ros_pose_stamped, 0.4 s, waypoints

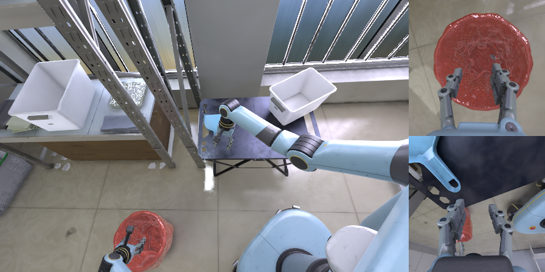R 593 -149 438, -8 28 -96, -94 -33 -1, 46. L 581 426 334, 30 -18 -94, -84 -51 -17, 55. Camera 310 131 1287, 40 -26 -88, -69 -72 -9
right_pose: {position: {x: 0.5932, y: -0.1490, z: 0.4380}, orientation: {x: -0.808, y: 0.570, z: 0.116, w: 0.090}}
right_gripper: {position: 0.0460}
left_pose: {position: {x: 0.5808, y: 0.4264, z: 0.3340}, orientation: {x: 0.851, y: -0.495, z: 0.176, w: 0.001}}
left_gripper: {position: 0.0553}

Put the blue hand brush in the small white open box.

right_pose: {position: {x: 0.5963, y: -0.2172, z: 0.4353}, orientation: {x: -0.907, y: 0.404, z: 0.091, w: 0.070}}
left_pose: {position: {x: 0.5701, y: 0.4206, z: 0.3552}, orientation: {x: 0.851, y: -0.495, z: 0.177, w: 0.002}}
